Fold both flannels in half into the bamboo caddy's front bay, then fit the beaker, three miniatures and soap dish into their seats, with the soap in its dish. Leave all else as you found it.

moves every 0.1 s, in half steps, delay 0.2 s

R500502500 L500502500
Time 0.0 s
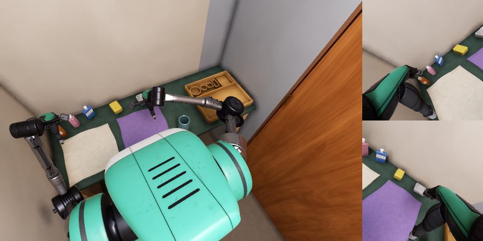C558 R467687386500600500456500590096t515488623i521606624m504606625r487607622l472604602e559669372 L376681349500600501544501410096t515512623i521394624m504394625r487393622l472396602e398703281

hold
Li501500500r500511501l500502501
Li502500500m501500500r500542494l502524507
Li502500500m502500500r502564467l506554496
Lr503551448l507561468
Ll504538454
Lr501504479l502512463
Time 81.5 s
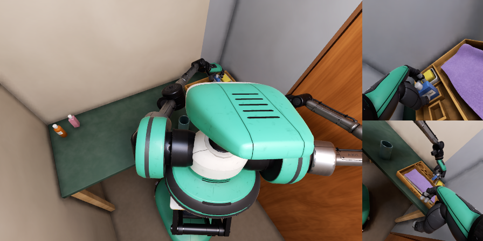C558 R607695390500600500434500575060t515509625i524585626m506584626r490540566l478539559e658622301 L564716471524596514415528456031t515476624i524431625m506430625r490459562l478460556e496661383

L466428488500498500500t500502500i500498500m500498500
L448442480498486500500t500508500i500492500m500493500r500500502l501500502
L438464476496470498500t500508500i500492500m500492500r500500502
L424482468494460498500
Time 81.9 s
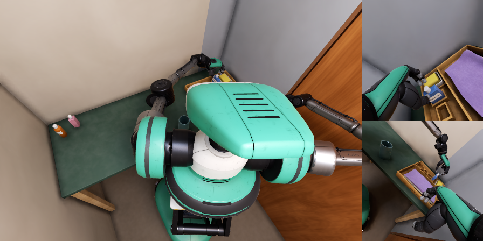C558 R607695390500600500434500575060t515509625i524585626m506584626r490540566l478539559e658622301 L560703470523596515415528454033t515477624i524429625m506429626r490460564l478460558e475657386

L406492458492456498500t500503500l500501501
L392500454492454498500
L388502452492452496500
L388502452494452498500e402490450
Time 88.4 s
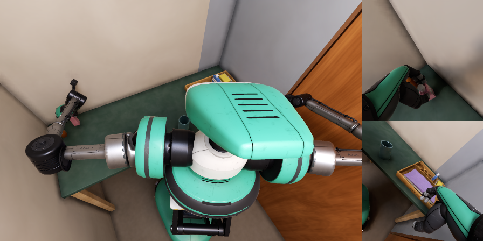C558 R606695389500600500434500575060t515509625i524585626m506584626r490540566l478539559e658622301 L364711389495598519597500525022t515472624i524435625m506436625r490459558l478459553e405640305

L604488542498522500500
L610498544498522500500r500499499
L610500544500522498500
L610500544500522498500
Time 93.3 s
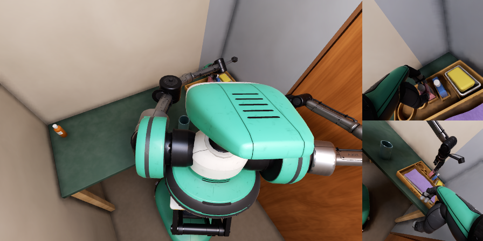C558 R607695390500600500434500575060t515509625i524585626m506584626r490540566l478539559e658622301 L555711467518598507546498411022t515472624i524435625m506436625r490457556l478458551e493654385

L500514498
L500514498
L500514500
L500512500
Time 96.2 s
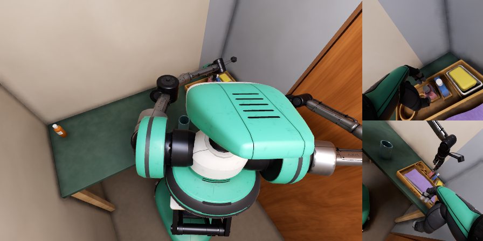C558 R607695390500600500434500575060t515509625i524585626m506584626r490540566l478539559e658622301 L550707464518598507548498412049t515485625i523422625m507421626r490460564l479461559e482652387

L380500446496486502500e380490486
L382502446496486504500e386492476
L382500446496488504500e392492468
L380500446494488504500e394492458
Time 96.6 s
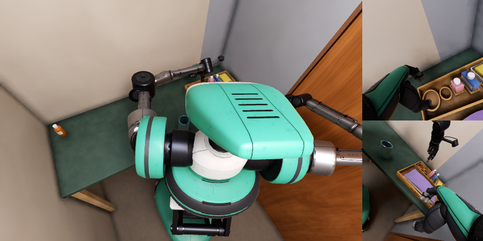C558 R607695390500600500434500575060t515509625i524585626m506584626r490540566l478539559e658622301 L526703454516598509555498417055t515488625i524418625m507418626r490460566l478461560e456649384

L380500446494488502500e400490450
L380500446494488502500e404490442
L380502446496486504500e410490436
L380502446496486504500e414490428
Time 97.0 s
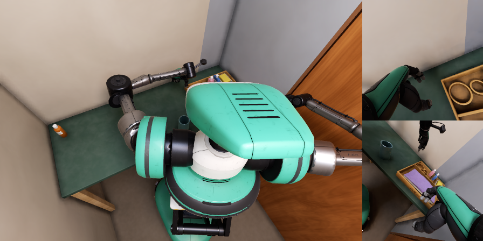C558 R607695390500600500434500575060t515509625i524585626m506584626r490540566l478539559e658622301 L502702443513599508562498422055t515488625i524418625m507418626r490460566l479461560e435648374

L382500446496488502500e422488422
L382500446496488502500
L380500446496486504500
L380500446496486504500
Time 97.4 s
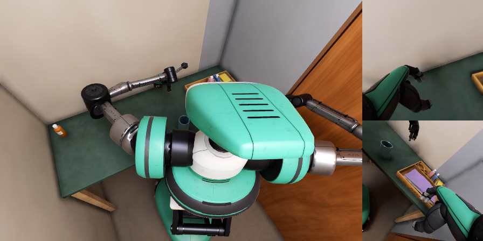C558 R607695390500600500434500575060t515509625i524585626m506584626r490540566l478539559e658622301 L477702431511599507569497428055t515488625i524418625m507418626r490460566l478461560e418646357

L382500446496488502500
L382500446496488502500
L382500448496488502500
L382498448498486504500
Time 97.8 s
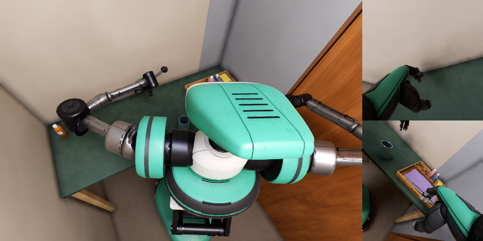C558 R607695390500600500434500575060t515509625i524585626m506584626r490540566l478539559e658622301 L452701420509599506576497435055t515488625i524418625m507418626r490460566l478461560e407644335

L384498448498486504500
L384500446496488504500e492488404
L382500448496488502500e500494408
L382500448498486502500
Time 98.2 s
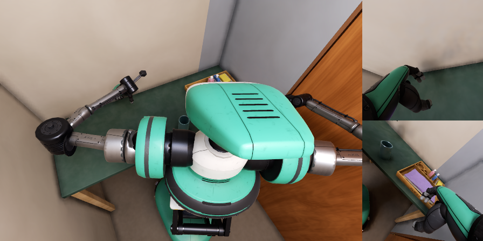C558 R607695389500600500434500575060t515509625i524585626m506584626r490540566l478539559e658622301 L427701408506600505582498443055t515488625i524418625m507418626r490460566l479461560e404641314

L382498448498486502500
L384498446498488504500
L384498446498488504500
L384500448498488504500e514498450
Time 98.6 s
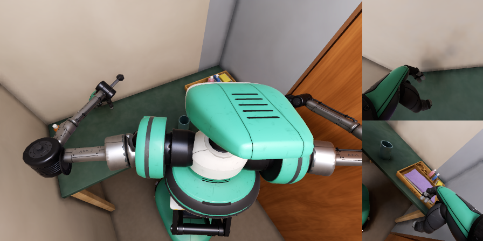C558 R607695389500600500434500575060t515509625i524585626m506584626r490540566l478539559e658622301 L402700397505600504587498451055t515488625i524418625m507418626r490460566l478461560e406639298

L382500448498486502500e512502460
L382500448498486502500e510500470
L382496448498488504500e508496476
L386500448496488504500e504500488
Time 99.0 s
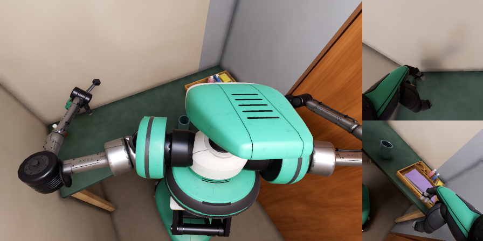C558 R607695389500600500434500575060t515509625i524585626m506584626r490540566l478539559e658622301 L377700386503600503591499459055t515488625i524418625m507418626r490460566l479461560e409638289

L390502450498486504500
L402510456498488504500
L438522472
L472530488500498502500
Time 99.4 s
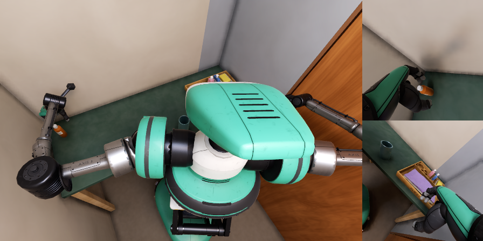C558 R607695389500600500434500575060t515509625i524585626m506584626r490540566l478539559e658622301 L354700375501600501595500467055t515488625i524418625m507418626r490460566l478461560e409638288

L494524496
hold
hold
hold
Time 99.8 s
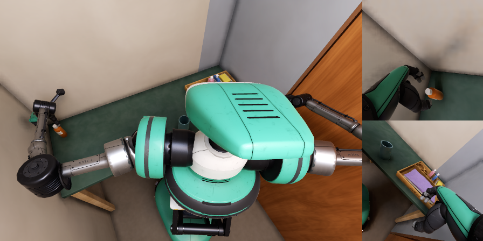C558 R607695390500600500434500575060t515509625i524585626m506584626r490540566l478539559e658622301 L348704372500600501595500469055t515488625i524418625m507418626r490460566l478461560e409638289

hold
L500504500
L500516500500498500500
L502530498
L502544498
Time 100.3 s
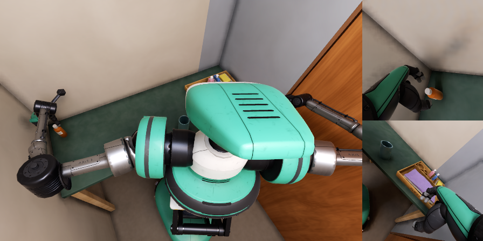C558 R607695389500600500434500575060t515509625i524585626m506584626r490540566l478539559e658622301 L348704372500600501595500469055t515488625i524418625m507418626r490460566l478461560e409638289

L500550498t500496500i500503500m500503500
L500548498t500493500i500505500m500506500
L500538498i500505500
L502522500t500495500i500505500m500506500
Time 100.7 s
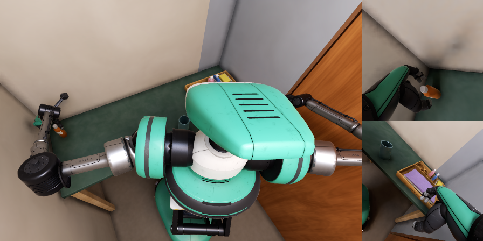C558 R607695389500600500434500575060t515509625i524585626m506584626r490540566l478539559e658622301 L348713372500600501595500470052t515486625i524420625m507419626r490460566l478461560e408639291

L500508500t500496500i500505500m500506500
Lt500496500i500505500m500506500e502508494
Lt500496500i500505500m500506500
Lt500496500i500505500m500506500
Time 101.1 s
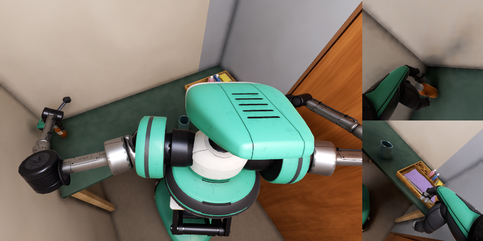C558 R607695389500600500434500575060t515509625i524585626m506584626r490540566l478539559e658622301 L348717372500600501595500470038t515479625i524426625m507427626r490460566l478461560e408639292

Lt500495500i500505500m500506500
Lt500500499i500505500m500501499
Li500505500
Lt500497499i500501500m500503499
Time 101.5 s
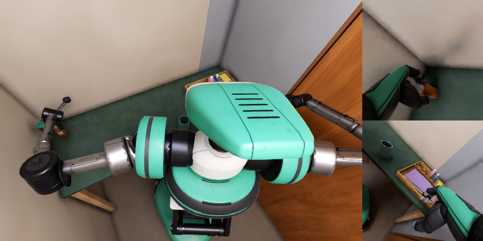C558 R607695389500600500434500575060t515509625i524585626m506584626r490540566l478539559e658622301 L348717372500600501595500470030t515477625i524432625m507432626r490460566l478461560e408640292

Lt501488498i499503499m500507498r500500499l500500499
Lt501481496i499505498m499509497r500500497l501500497
Li499506498
Li499507498m499509497r500500497
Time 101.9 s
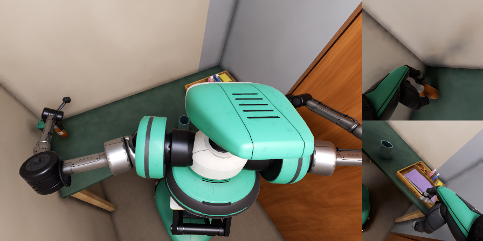C558 R607695389500600500434500575060t515509625i524585626m506584626r490540566l478539559e658622301 L348717371500600501595500470028t515476624i524434625m507433625r490460565l478461559e408640292

Lt501483496r500500497l501500497
Lm500510497
L500500500t501482496i499508498r500500497
L502486500r500500497l500500498
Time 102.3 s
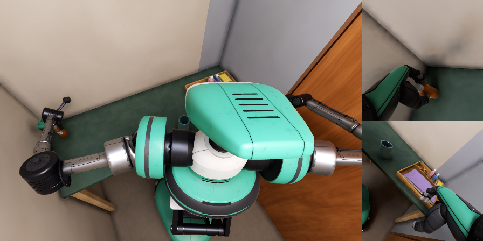C558 R607695389500600500434500575060t515509625i524585626m506584626r490540566l478539559e658622301 L348717372500600501595500470027t515475624i524434625m506433625r490460561l479461556e408640292

L510470504t501482495m500511496l500500498
L538460518500504500500t501481495r499499498
L570460532500508500500l500499498
L594472542500510500500t501480494i498509497m500512495
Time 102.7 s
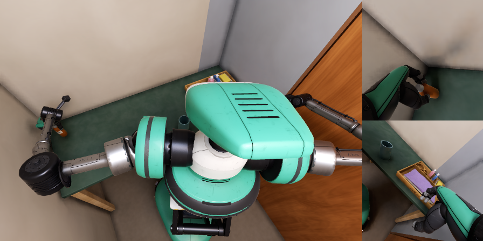C558 R606695389500600500434500575060t515509625i524585626m506584626r490540566l478539559e658622301 L349712372500600501595500470027t515475624i524434625m506433626r491460558l479461553e408639290

L606488548500510500500t501478493i498510497r500499499
L610498550500510500500r500499499l500499499e496504512
L612500552500512498500r500498499e492506524
L612500550498512498500e490508532
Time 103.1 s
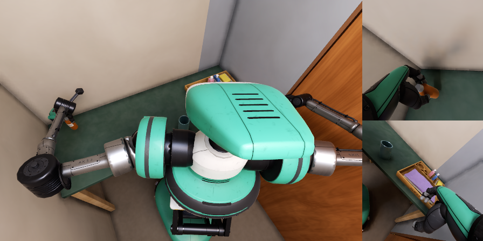C558 R607695389500600500434500575060t515509625i524585626m506584626r490540566l478539559e658622301 L369707381499600501593501463026t515475624i524434625m506433625r490459557l479460551e408638290

L612498550498512500500
L612500550500512500500
L610496552500512498500
L610498550500512498500
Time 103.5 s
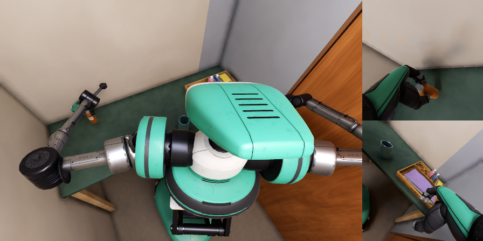C558 R607695389500600500434500575060t515509625i524585626m506584626r490540566l478539559e658622301 L393707392499600500589501455026t515475624i524434625m506433625r490458556l478459551e406640299

L612498550500510500500
L612498548500510500500
L610498550498512500500
L610498550500512498500
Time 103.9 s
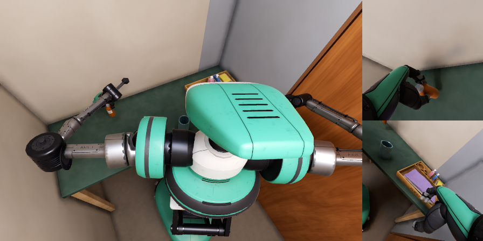C558 R607695389500600500434500575060t515509625i524585626m506584626r490540566l478539559e658622301 L416706403499600501586501449026t515475624i524434625m506433625r490458556l478459551e404641314

L612500550500512498500
L612500550500512500500e524508602
L610498550500512500500e534504604
L610496550500512500500
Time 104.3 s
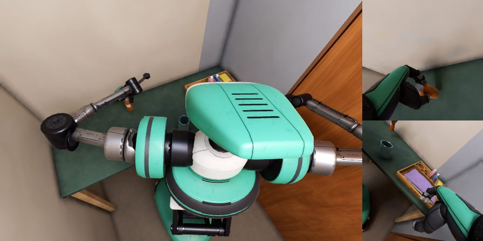C558 R607695389500600500434500575060t515509625i524585626m506584626r490540566l478539559e658622301 L440705413500600500581500441026t515475624i524434625m506433625r490458556l478459551e407644335

L612498548500512500500
L612498550500512498500
L610498548500512498500
L610498548500512500500t500479494i499509498m500513495l500499500e572500584
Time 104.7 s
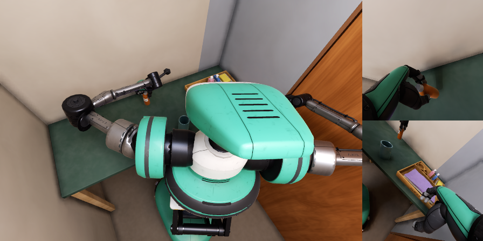C558 R607695390500600500434500575060t515509625i524585626m506584626r490540566l478539559e658622301 L463704424499600500576501435026t515475624i524434625m506433625r490458556l478459551e418646356

L610498550502510500500e578496578
L610496550502510500500
L612496550500512500500
L612498548500512500500
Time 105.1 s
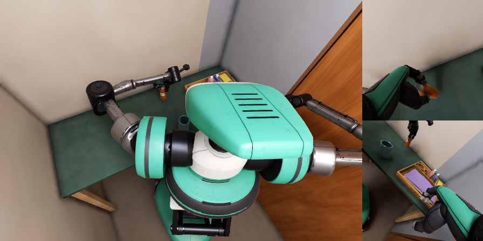C558 R607695390500600500434500575060t515509625i524585626m506584626r490540566l478539559e658622301 L486703435500600500570500429026t515475624i524434625m507433625r490457556l478458551e434647373

L610498548502512498500e598500548
L610496550502512498500e600494540
L610496550502512500500e606494532
L610498550502512500500e612498524
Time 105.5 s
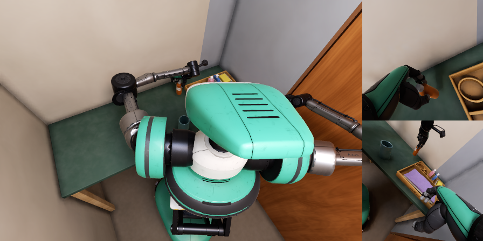C558 R607695390500600500434500575060t515509625i524585626m506584626r490540566l478539559e658622301 L510702445500600499564500423026t515475624i524435625m507433625r490457556l478458551e455647384

L610498548502512500500e614498514
L606502546502512498500e616500506
L594506544502512498500
L560518530
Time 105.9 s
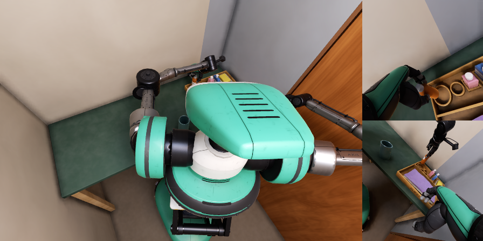C558 R607695390500600500434500575060t515509625i524585626m506584626r490540566l478539559e658622301 L533702456499600499557500418026t515475624i524435625m507433625r490457556l478458551e480647388

L528530514
L504524506
L498510502
hold
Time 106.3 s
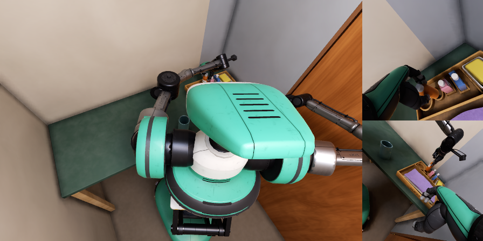C558 R607695390500600500434500575060t515509625i524585626m506584626r490540566l478539559e658622301 L545706461500600499554500416026t515475624i524435625m507433625r490457556l478458551e491650386

hold
L500502500
L500506500
L502512500502500502500t502479494i498509497
L502514500
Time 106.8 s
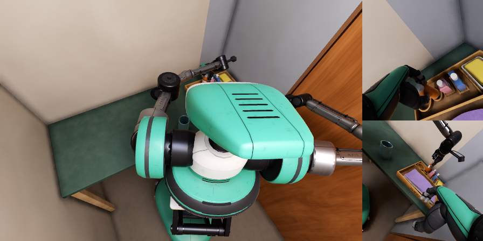C558 R607695390500600500434500575060t515509625i524585626m506584626r490540566l478539559e658622301 L544706461500600500554500416026t515475624i524435625m507433625r490457556l478458551e491650386

L502512500
L500512500
L500514500
L498514500
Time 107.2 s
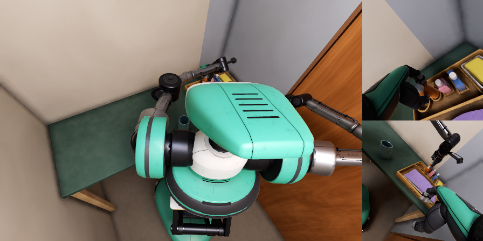C558 R607695390500600500434500575060t515509625i524585626m506584626r490540566l478539559e658622301 L545708461499600501554501416026t515475624i524434625m507433625r490457556l478458551e492651386

L498514500
L500514500
L500514500
L500512500
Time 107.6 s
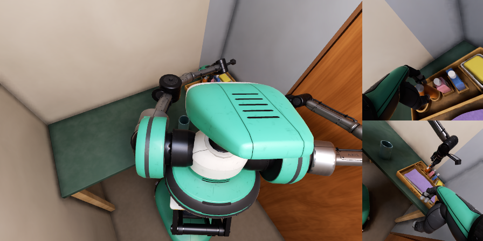C558 R607695390500600500434500575060t515509625i524585626m506584626r490540566l478539559e658622301 L544711461499600501554501416026t515475624i524434625m507433625r490457556l478458551e493653385

L500512500
L500512500m499514494
L500514498
L500514498
